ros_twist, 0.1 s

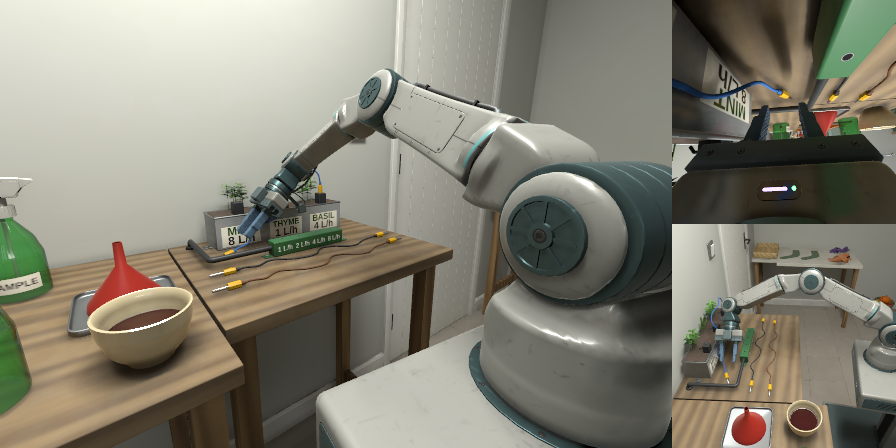R 710 165 911, -11 70 -71, -99 -15 0, 41. Base. Camera -54 315 1117, 85 -46 -24, -48 -88 0

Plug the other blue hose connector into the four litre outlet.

twist: {linear: {x: -0.010, y: 0.065, z: -0.037}, angular: {x: -0.32, y: -0.06, z: 0.09}}
gripper: {position: 0.041}
cmd_vel: {linear: {x: 0.000, y: 0.000}, angular: {z: 0.00}}
